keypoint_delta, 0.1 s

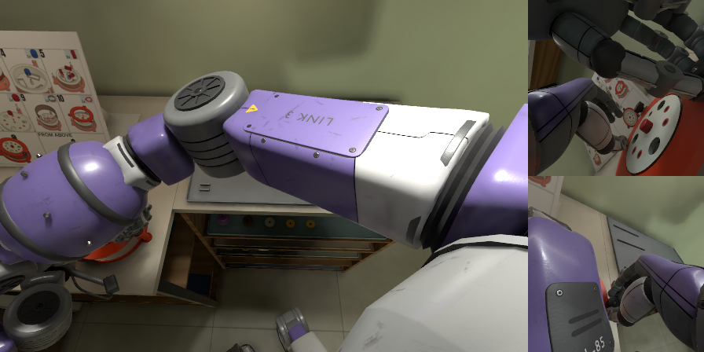R -256 468 156, 1 100 1, 52 -2 86, 18, tips 16 30 124, 24 62 125, 7 64 125, -10 43 56. L -382 458 201, -47 67 58, -1 65 -76, 30, tips 14 -24 124, 24 -70 126, 6 -69 126, -10 -40 66. Base. Head -29 60. Camera 534, 0 86 51, 100 0 0

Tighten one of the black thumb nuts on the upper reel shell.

R501499501517501489481501509t500498500i500503500m500503500r500500500 L499505500502512486502492511t505516502i500500500m500500500r500500500 B500500500 E500500
